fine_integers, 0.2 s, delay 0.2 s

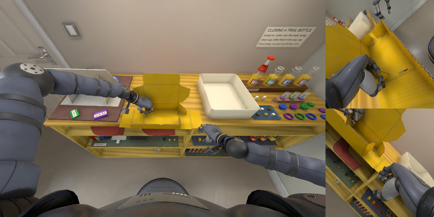R 397 -228 863, 18 6 -98, 94 27 19, 36, tips 15 22 124, 21 72 125, 4 73 126, -13 74 122, -27 76 109. L 556 102 871, 11 2 -99, -7 100 2, 0, tips 19 -33 108, 20 -47 106, 7 -46 61, -10 -43 56, -21 -41 50. Base. Head 0 52. Camera 120 0 1461, 62 0 -78, 0 -100 0
39680,-22775,86288,18252,24110,2454,3599,1528,2165,12408,2124,7233,12488,399,7295,12582,-1282,7384,12173,-2717,7590,10939,55589,10214,87087,-1017,30331,295,0,1870,-3319,10773,1998,-4709,10577,685,-4605,6074,-1023,-4274,5566,-2139,-4133,4973,0,0,0,3,9016

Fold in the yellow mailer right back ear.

39059,-23970,79746,17121,24101,3440,3742,1531,2023,12424,2122,7280,12492,399,7297,12488,-1285,7373,12174,-2711,7574,10939,55446,10352,85586,-1058,30746,289,0,1984,-4978,9521,2404,-3023,9220,667,-4484,6290,-1056,-4231,5593,-2149,-4128,5071,-1,0,-2,17,9011
